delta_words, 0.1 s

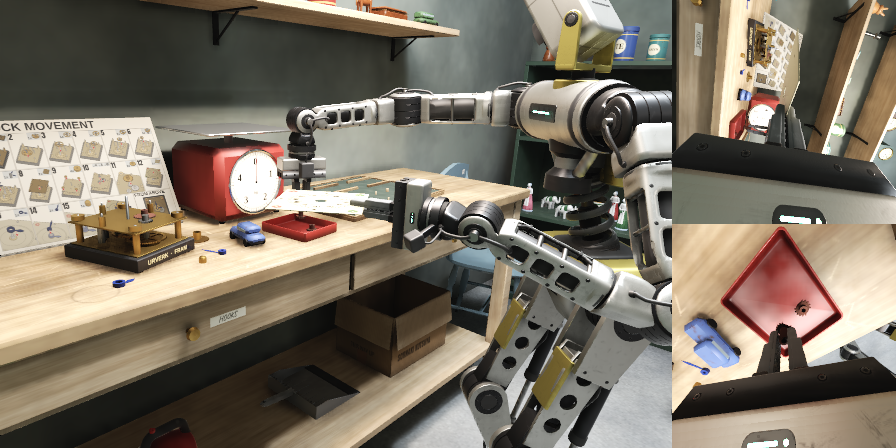R -77 295 1199, 0 100 0, 92 0 40, 11. L 45 201 830, -88 0 47, 0 -100 0, 1. Base. Camera 370, 1 27 96, 100 -3 0

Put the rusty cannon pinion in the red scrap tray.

R right 2 down 11 near 5 close 11 L up 1 tipaway 0 close 1 B500500500
